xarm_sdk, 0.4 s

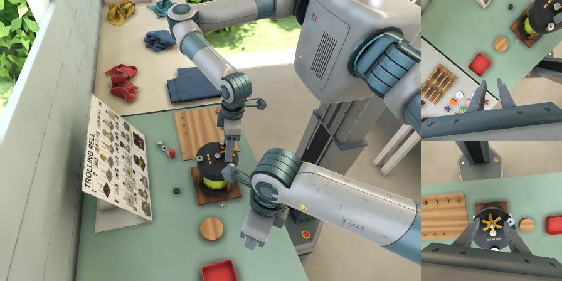R 415 100 191, 0 1 -100, 23 97 1, 69. L 453 431 265, 0 0 -100, -63 -77 0, 31. Base. Camera 626 639 874, -18 -65 -74, -97 23 3
right.set_servo_cartesian([415.1, 100.0, 191.3, 179.7, 0.2, 166.6])
right.set_gripper_position(459)
left.set_servo_cartesian([452.7, 430.9, 264.7, 179.9, 0.1, -39.4])
left.set_gripper_position(204)
base.move(0.0, 0.0, 0.0)

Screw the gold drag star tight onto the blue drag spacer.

right.set_servo_cartesian([414.3, 99.8, 190.9, 179.8, 0.1, 173.7])
right.set_gripper_position(346)
left.set_servo_cartesian([452.7, 430.8, 264.8, 180.0, 0.1, -39.4])
